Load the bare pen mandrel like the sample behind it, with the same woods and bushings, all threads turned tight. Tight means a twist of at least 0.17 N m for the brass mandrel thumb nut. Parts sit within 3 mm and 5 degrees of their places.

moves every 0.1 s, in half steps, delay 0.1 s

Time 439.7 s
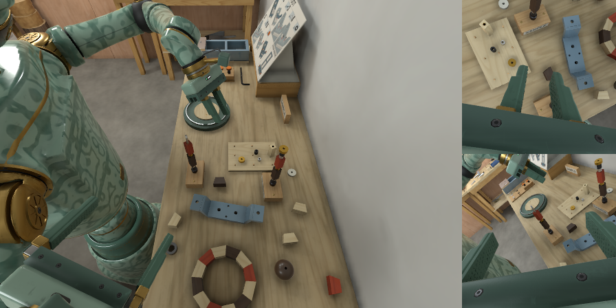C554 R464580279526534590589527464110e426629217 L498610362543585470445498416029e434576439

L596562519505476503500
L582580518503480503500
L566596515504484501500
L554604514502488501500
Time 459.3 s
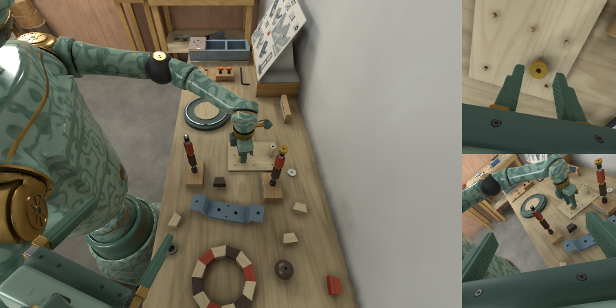C554 R464580279526534590589527465110e426629217 L511668367500600500513500401037e448597400

L500520500
hold
L500498500
hold
L499498502500500500495
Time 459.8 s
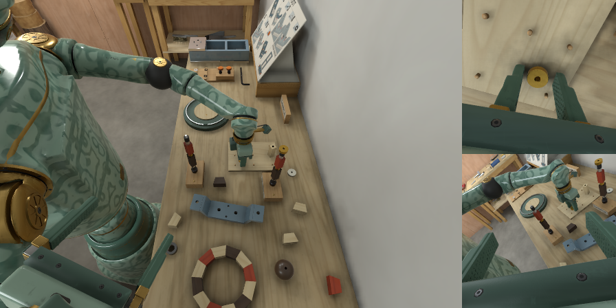C554 R464580279526534590589527465110e426629217 L511672367500600500513500401037e447600398

hold
hold
L498500499500500500495
hold
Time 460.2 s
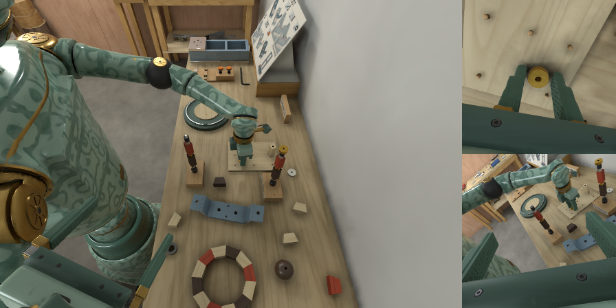C554 R464580279526534590589527465110e426629217 L511672367500600500513500401027e447600398

L500500500500500500495
L500498500
L498498499500500500495
hold
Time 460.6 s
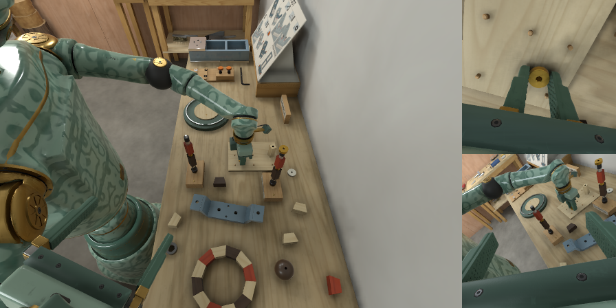C554 R464580279526534590589527465110e426629217 L511672367500600500513500401024e447600397

L500498500500500500495
L500496500
L498476499
L498450499
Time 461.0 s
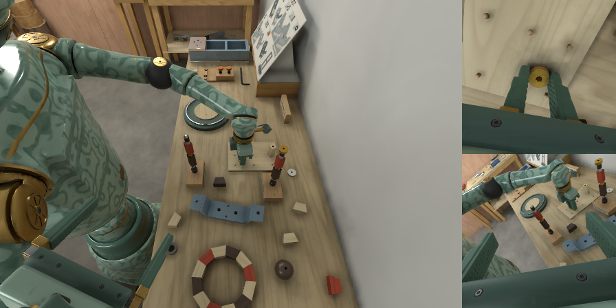C554 R464580279526534590589527465110e426629217 L511672367500600500513500401024e447600397

L494420498500498500500
L486398496500494500500e502444538
L479388492500488500500
L475386491499484502500
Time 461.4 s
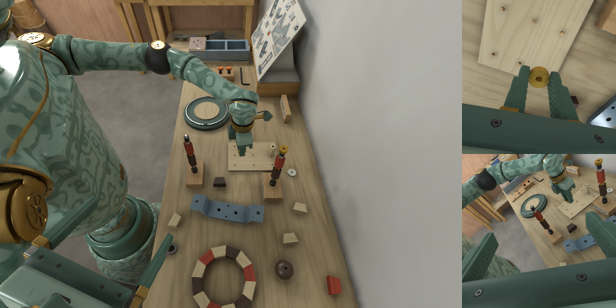C554 R464580279525534591589527465110e426629217 L509654366501600500516500401024e448591404

L473388491499482502500
L471388490499480502500
L466388487499476502500
L459392483499474502500
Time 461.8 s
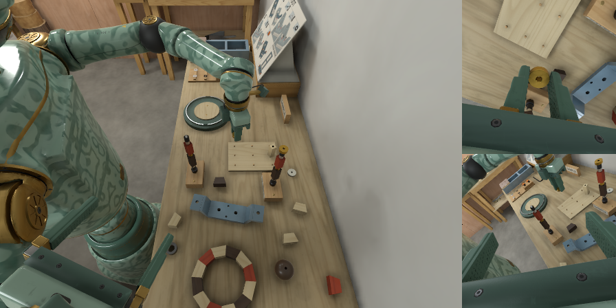C554 R464580279525534591589527465110e426629217 L504631365501600500529500404024e447577409

L444406477500470500500
L429422473500464500500
L416454467499462502500
L408482465499460502500
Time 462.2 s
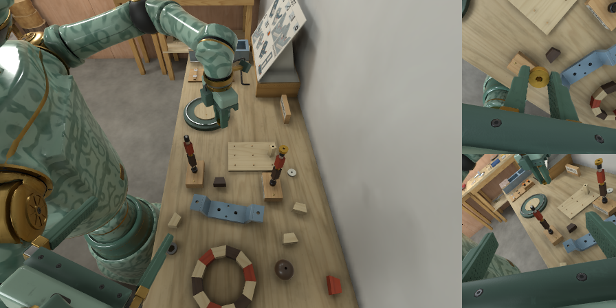C554 R464580279525534591589527465110e426629217 L492613360501600500550499413024e444565414

L401502461499462502500e499518520
L399510459499466502500
L416512467499474502500
L438510475499484502500
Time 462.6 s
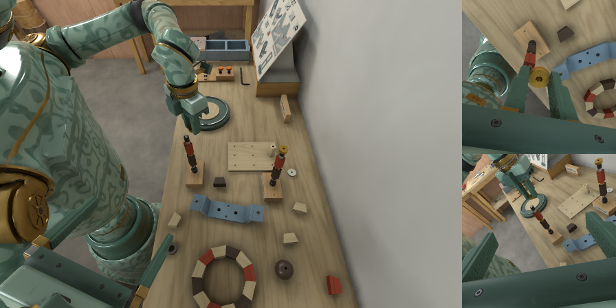C554 R464580279525534590589527465110e426629217 L472613352501600500570499429024e443567418

L466506487
L489502495499498502500
hold
hold
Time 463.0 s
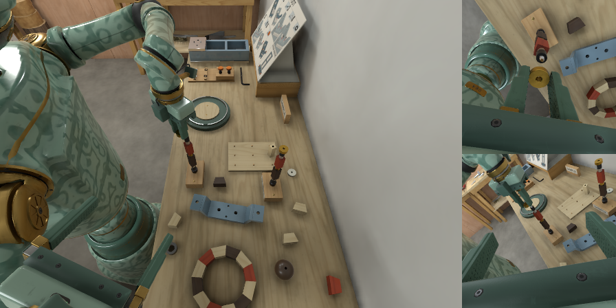C554 R464580279526534590589527465110e426629217 L466614350500600500573500432024e443569418

hold
L498500499
L503504505
L511510513
L514514516
L510514511
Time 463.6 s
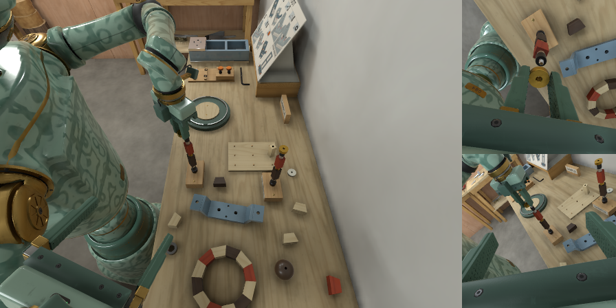C554 R464580279526534590589527465110e426629217 L467615351500600500573500432024e443569419

L501512502
L498510499
L498508499
hold
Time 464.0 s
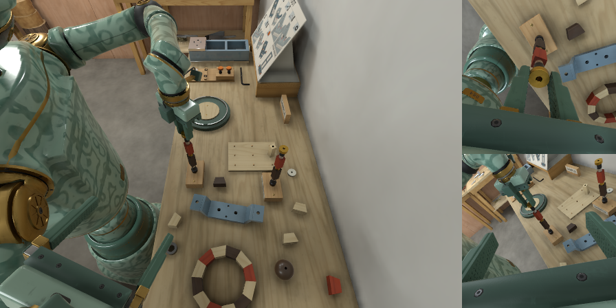C554 R464580279526534590589527465110e426629217 L468618352501600500573500432024e443571420

hold
hold
L498504499499544502500
L498504499499590502500
L498504499500612500500
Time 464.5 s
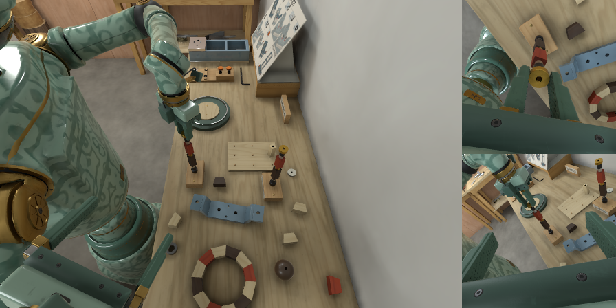C554 R464580279526534590589527465110e426629217 L468618352500600500566500425024e443570420

L498504499500614500500
L498504499500614500500
L498502499499612502500
L498502499499612502500
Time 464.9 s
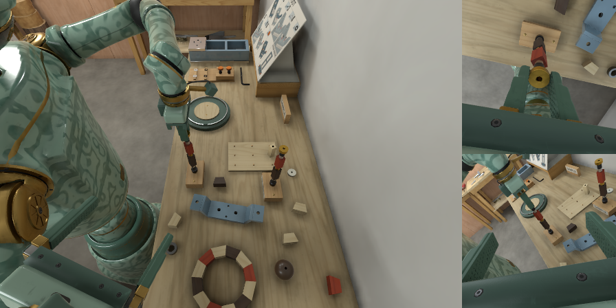C554 R464580279526534590589527465110e426629217 L468618352501600500492500400024e442566420

L498502499499614502500
L498502499498614499500
L498502499498612499500
L498502499499614502500e499492498
